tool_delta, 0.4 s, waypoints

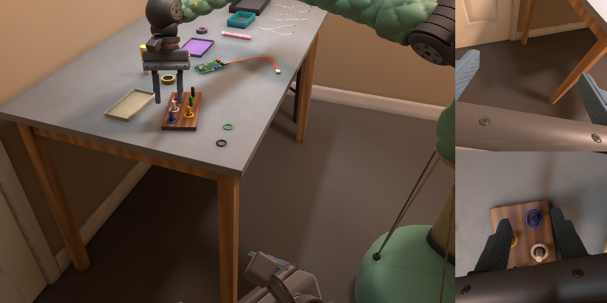R -152 508 867, 1 93 -36, -100 0 -3, 44. L -8 451 292, -58 47 67, 76 2 65, 110. Camera 591, 0 62 79, 100 0 0

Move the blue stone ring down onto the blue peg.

R504500424500500500536 L500500500
